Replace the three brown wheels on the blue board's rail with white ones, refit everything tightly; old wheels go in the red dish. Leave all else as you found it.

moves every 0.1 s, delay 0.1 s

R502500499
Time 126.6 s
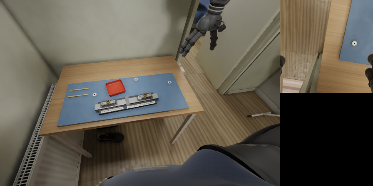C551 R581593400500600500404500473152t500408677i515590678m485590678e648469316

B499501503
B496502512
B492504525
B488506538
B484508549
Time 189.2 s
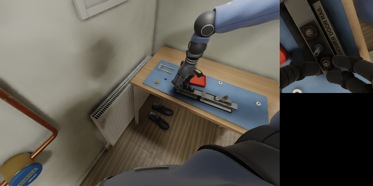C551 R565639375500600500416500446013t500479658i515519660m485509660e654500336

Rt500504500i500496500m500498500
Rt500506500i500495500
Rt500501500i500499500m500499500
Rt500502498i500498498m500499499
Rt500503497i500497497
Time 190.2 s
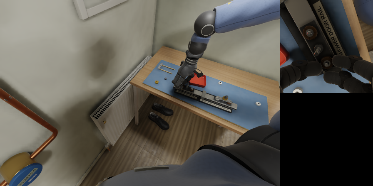C551 R565639375500600500416500446008t500481658i515519660m485506659e654500336

R501497499
R501494499
R501490500
R501484500
R501479500
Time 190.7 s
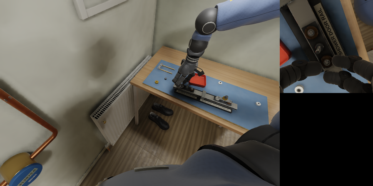C551 R565635375500600500416500446008t500482659i515519661m485506659e655498334

R503475500500499499500
R508474503501498498500
R518480509502496497500e494490499
R528490515504494495500e495495501
R540499522506490492500e497498502
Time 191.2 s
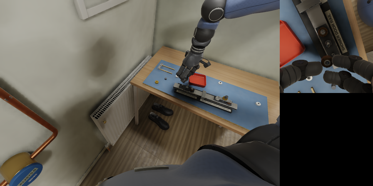C551 R573624380506600505421507439008t500482659i515519661m485506658e658494328

R549506527508488490500e499501502
R554516529509486489500e503508502
R555524529510486489500e507515502
R550526527510488491500
R543523523509490492500
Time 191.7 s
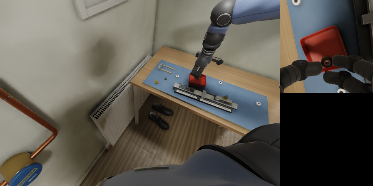C551 R597632395518596521438527426008t500482659i515519661m485506658e666503322

R531514516507492494500
R519507509505495496500
R510502503
hold
R502500499501500500500
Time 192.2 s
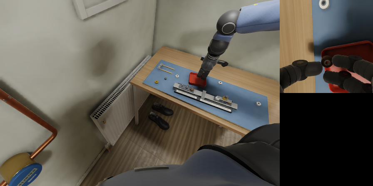C551 R606636400521593529446536424008t500482659i515519661m485506658e670508319

hold
R502502499
R501506499500499500500
R500510498500498500500
R500513498
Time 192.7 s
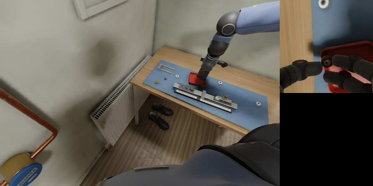C551 R605638400521593529447536423008t500482659i515519661m485506658e670509319

R501514498501499501500
R501512499
R502510498
R502506499500500500500
R502504499t500502499i500496498
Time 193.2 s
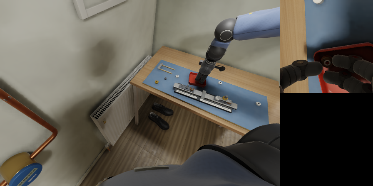C551 R605643399520593530448536423008t500482659i515519661m485506658e670511320

Rt500501499i500499499
Rt500499500i500501500m500501500
Rt500498500i500502500m500503500
Rt500496500i500504500m500504500
Rt500495500i500505500m500514501
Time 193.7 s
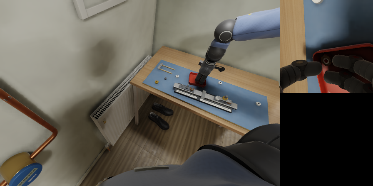C551 R605644399520593530448536423012t500480659i515520661m485508658e670511321

Rt500497500i500501499
Rm500510501
hold
Ri500499500
hold
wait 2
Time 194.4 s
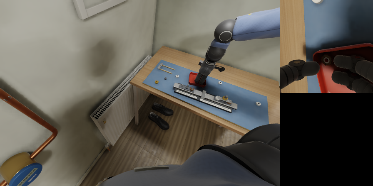C551 R605644399520593530448536423022t500477659i515521660m485521660e670511321

R502495499
R501490499t500498500i500502500m500503500
R497488500499500501500
R490489501497499501500t500499500
R476493504494498503500e473482529
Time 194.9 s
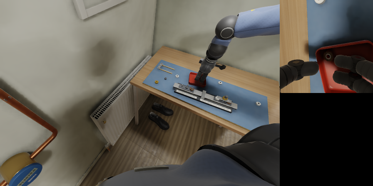C551 R601639400518594527448533421025t500475658i515523660m485523660e669508321

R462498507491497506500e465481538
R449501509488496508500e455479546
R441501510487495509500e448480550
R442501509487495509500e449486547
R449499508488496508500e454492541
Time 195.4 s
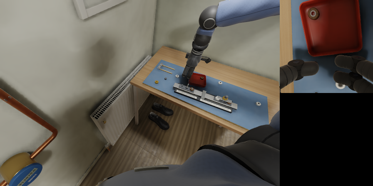C551 R574639404505600507451509413025t500476658i515523660m485523660e650499339

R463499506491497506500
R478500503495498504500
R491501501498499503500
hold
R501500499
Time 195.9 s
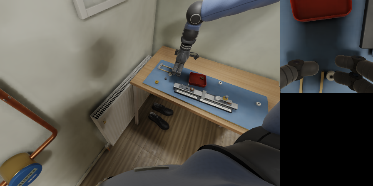C551 R565638405500600500453500412025t500476658i515523660m485523660e642497345

hold
R501500499500499500500
R500500500500495500500
R498500500500490500500
R494500500500480500500
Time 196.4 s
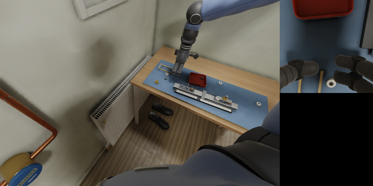C551 R564638405500600500460500409025t500476658i515523660m485523660e641496346

R491500500500470500500
R487500501500462500500e473494518
R486501500500457500500
R486501501500455500500
R486500501500455500500
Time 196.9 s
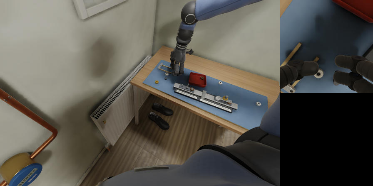C551 R557638406500600500528500404025t500476658i515523660m485523660e633491349

R486500501500456501500
R486501500500457501500e471493515
R487501501500460500500e472495515
R489500501500465500500e473497515
R493500501500475501500e485505513
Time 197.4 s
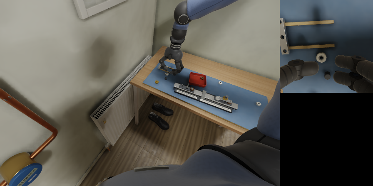C551 R549638407500600499588499453025t500476658i515523660m485523660e623485353

R496500500500484501500e494513512
R500501499501492500500e495513511
hold
hold
hold
